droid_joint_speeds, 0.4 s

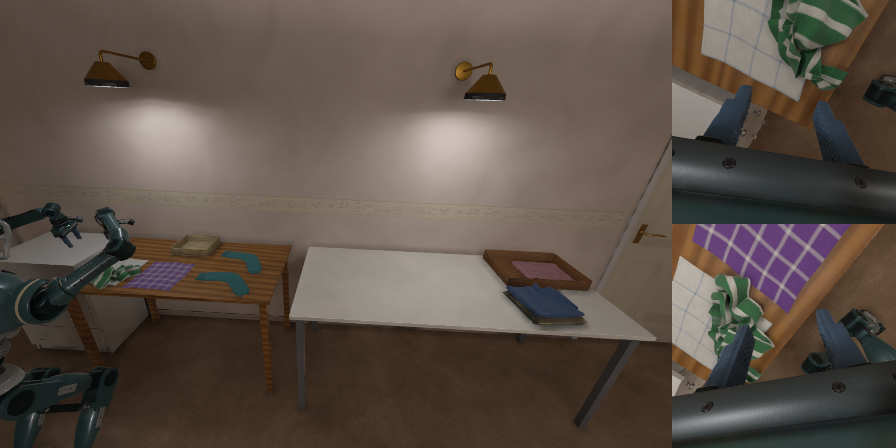R joints 132 46 -106 96 -69 93 -88, 473 -227 1051, 21 1 -98, -68 -72 -15, 60. L joints 115 21 -86 81 99 -99 -22, 511 74 1048, 24 0 -97, -96 -13 -23, 60. Torso joints 259. Base. Camera -798 -1382 1790, 92 1 -40, 3 -100 3

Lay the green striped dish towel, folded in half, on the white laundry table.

[0.00, 0.00, 0.00, 0.00, 0.00, 0.00, 0.00, 0.45, 0.00, 0.00, 0.00, -0.01, 0.00, 0.00, 0.00, 0.46, 0.000, 0.006, 0.084, 0.002]
